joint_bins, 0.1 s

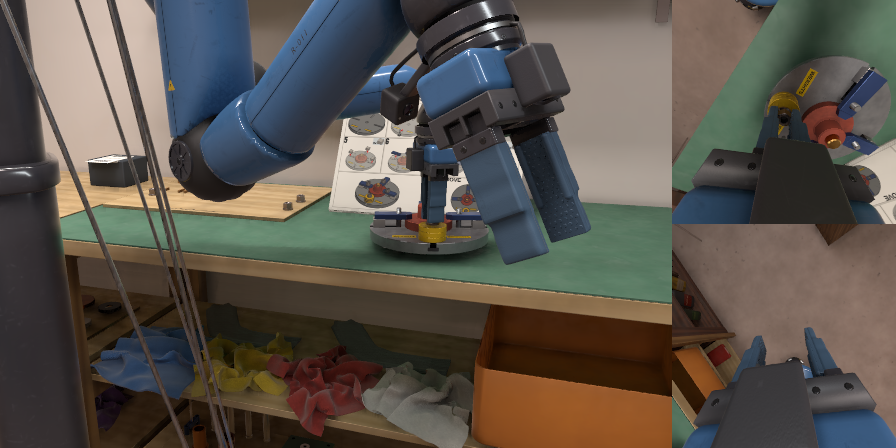R joints 72 -4 136 0 -104 0, 195 -574 225, 14 -43 -89, -95 -31 0, 57. L joints -30 26 73 0 -98 -167, 521 -37 80, -1 0 -100, 29 96 -1, 18. Torso joints 801. Base. Camera -117 -852 337, 46 85 -26, 88 -48 -1

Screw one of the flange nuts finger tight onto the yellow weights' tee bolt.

128 128 128 128 128 128 155 128 128 127 127 128 129 0 128 128 128 128
